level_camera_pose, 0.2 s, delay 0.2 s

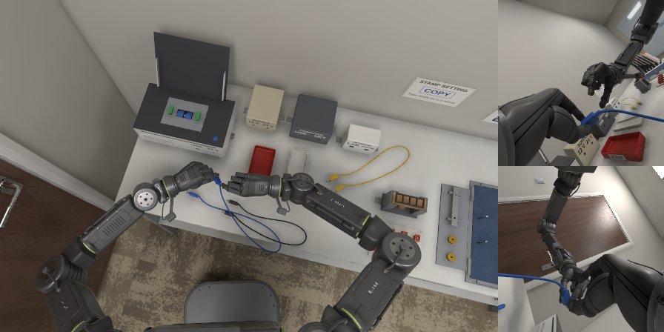R -49 982 262, -80 49 35, -60 -73 -34, 19, tips 13 17 104, 13 61 105, 5 36 62, -8 34 55, -18 33 50. L -95 1000 291, 68 67 30, -60 74 -31, 0, tips 14 -30 104, 13 -47 106, 5 -38 53, -8 -35 47, -18 -35 43. Base. Camera 1159, 1 95 31, 100 -1 0
R488745316420549535440427466019t500500500i500500500m500500500r500500500l500500500 L476750323568567530440574469000t500500500i500500500m500500500r500500500l500500500 B500500500

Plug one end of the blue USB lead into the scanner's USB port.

Rl500500499 Lt500482493i504520492l501501501
